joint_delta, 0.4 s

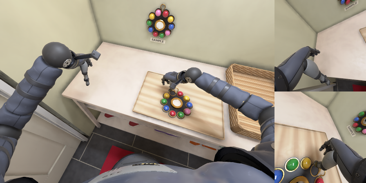R joints 32 52 -51 97 50 -46 11, 541 -250 858, 0 0 -100, 89 46 0, 25, tips 15 19 125, 15 75 125, 7 43 74, -10 40 66, -21 39 60. L joints 43 34 -38 118 30 -98 46, 536 170 1047, 0 0 -100, -100 0 0, 96, tips 15 12 123, 21 -106 124, 4 -106 125, -13 -107 122, -28 -104 102. Torso joints 782. Camera 120 -9 1481, 55 -7 -83, -13 -99 0

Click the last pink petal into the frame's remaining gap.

R606461482264825483033501t500500500i500500500m500500500r500500500l500500500 L499501500502500500501500
